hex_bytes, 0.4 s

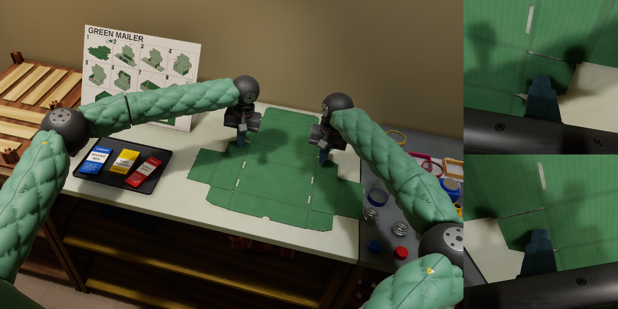R 327 859 849, 1 100 0, -97 0 26, 0. L 66 861 919, 0 100 0, -97 0 26, 0. Base. Camera 896, 3 71 71, 100 -4 0

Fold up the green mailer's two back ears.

80E7D5910800800800FFF80E7D590F800800800FFF800800800
